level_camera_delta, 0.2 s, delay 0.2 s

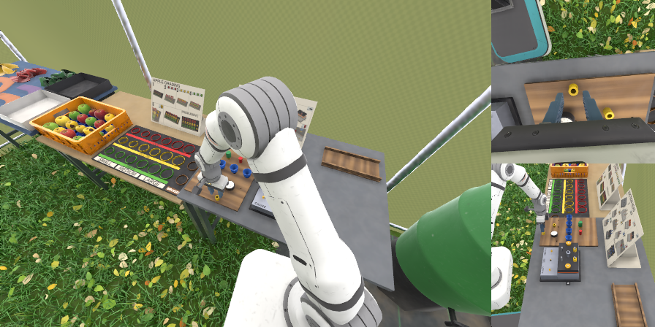R -126 677 403, 1 100 0, -92 1 40, 33. Base. Camera 737, 0 76 64, 100 0 0

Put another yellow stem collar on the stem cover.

R499529499 B500500500
